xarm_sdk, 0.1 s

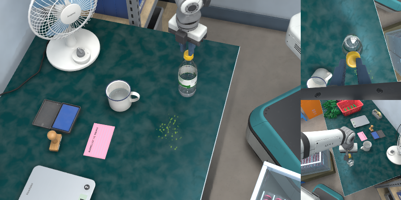R 195 578 232, 0 0 -100, -89 -45 0, 20. Camera -596 1060 1364, 50 -21 -84, -47 -88 -6
arm.set_servo_cartesian([195.1, 578.4, 231.7, 180.0, -0.1, -63.1])
arm.set_gripper_position(152)

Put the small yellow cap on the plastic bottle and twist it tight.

arm.set_servo_cartesian([195.1, 578.5, 264.5, 180.0, -0.1, -63.6])
arm.set_gripper_position(461)
